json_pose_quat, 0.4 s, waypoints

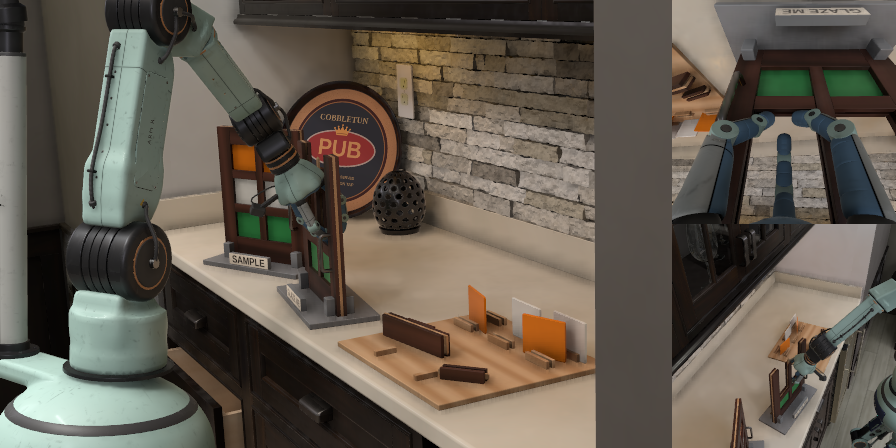R 465 2 153, 41 -29 -87, 85 47 24, 23, tips 0 -21 148, 19 8 147, -15 9 146. Base. Camera -1045 -1320 615, 74 64 -22, 65 -76 -5
{"arm": {"position": [0.465, 0.002, 0.153], "rotation": [0.257, 0.517, 0.816, -0.014], "gripper": 0.023, "thumb": [0.000, -0.021, 0.148], "index": [0.019, 0.008, 0.147], "middle": [-0.015, 0.009, 0.146]}, "base": [0.000, 0.000, 0.000]}

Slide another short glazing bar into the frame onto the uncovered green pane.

{"arm": {"position": [0.454, 0.009, 0.172], "thumb": [0.000, -0.020, 0.147], "index": [0.018, 0.010, 0.148]}, "base": [0.000, 0.001, 0.000]}
